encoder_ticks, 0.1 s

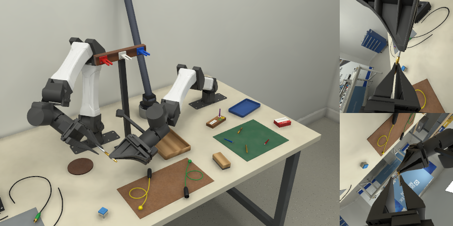R joints -50 -18 130 37 26 -15, 322 -386 161, 84 39 -38, -9 79 61, 20. L joints 57 64 42 5 68 109, 365 -356 151, 16 -93 -33, -50 21 -84, 6. Camera 1185 -688 824, -71 48 -51, 56 83 -1
1475,1842,3527,2471,2349,1881,20,2696,2771,2527,2105,2823,3288,6

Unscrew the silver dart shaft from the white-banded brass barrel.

1450,1873,3530,2464,2342,2118,20,2696,2771,2527,2105,2823,3288,0
